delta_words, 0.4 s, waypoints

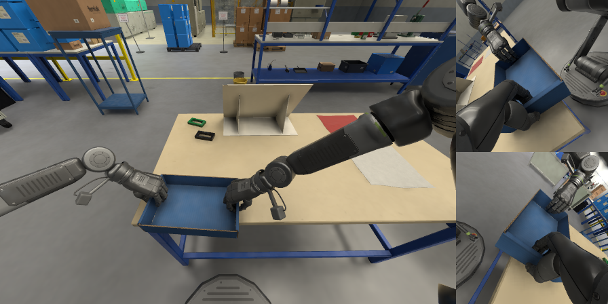R 33 504 240, 0 100 0, -100 0 7, 4, tips 15 38 122, 22 57 124, 5 58 123, -13 58 121, -28 58 109. L -254 503 261, 0 100 0, -100 0 8, 4, tips 17 -34 124, 22 -53 125, 4 -53 125, -13 -53 121, -27 -52 109. Base. Head 0 39. Camera 531, 0 70 72, 100 0 0

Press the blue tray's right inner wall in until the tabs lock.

R right 6 away 4 tipaway 0 close 4t501520492i499489496m500493498r500497499l499498500 L right 3 down 2 away 5 tipnear 1 close 4t502472488i498513494m500507497r500503499l500501500 B500500500
